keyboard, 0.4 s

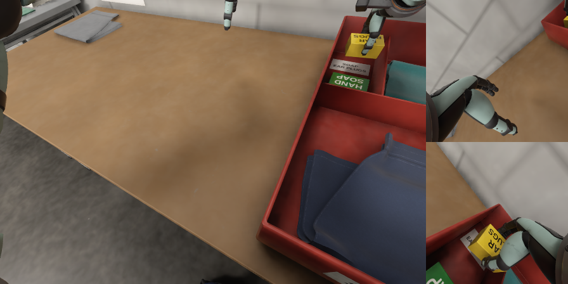R 356 283 484, 2 100 3, 36 -4 93, 44, tips 12 11 104, 17 67 105, 3 67 105. L 18 171 455, -9 100 1, -15 0 -99, 71, tips 12 3 105, 18 -81 105, 3 -81 105. Base. Head 17 34. Camera 1173, -8 81 59, 99 10 0

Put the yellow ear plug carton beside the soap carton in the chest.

R> a1 f26 s1 k1 x15 L> x1
